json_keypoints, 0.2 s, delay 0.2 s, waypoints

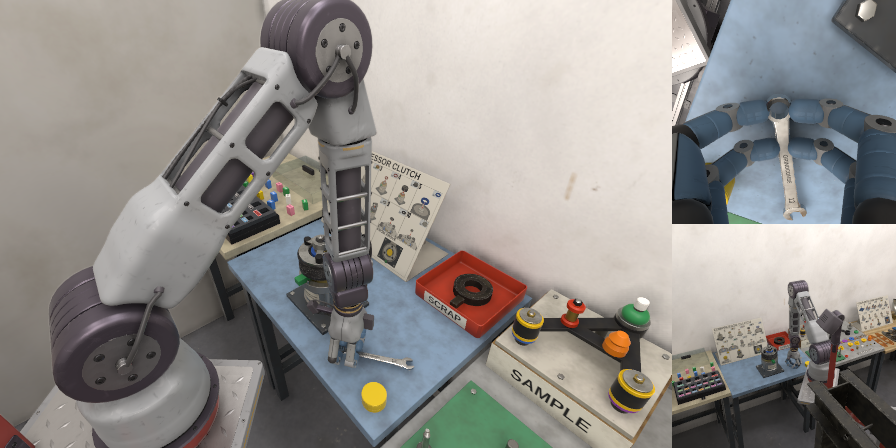R 489 -268 11, 0 3 -100, 96 -26 -1, 13, tips 18 -18 131, 18 12 129, -18 11 130, -18 -12 130. Base. Camera -16 -313 709, 82 9 -56, 7 -100 -6
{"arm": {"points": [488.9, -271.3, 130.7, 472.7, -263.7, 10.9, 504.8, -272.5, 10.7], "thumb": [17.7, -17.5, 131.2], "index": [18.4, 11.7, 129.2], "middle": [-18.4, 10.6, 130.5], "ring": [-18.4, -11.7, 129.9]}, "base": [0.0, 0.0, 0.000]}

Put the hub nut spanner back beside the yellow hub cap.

{"arm": {"points": [486.4, -275.1, 127.8, 476.7, -269.3, 7.9, 496.0, -274.6, 7.8], "thumb": [18.8, -5.1, 124.5], "index": [19.4, -9.2, 111.3], "middle": [-18.4, -7.5, 117.0], "ring": [-17.4, 4.4, 121.5]}}
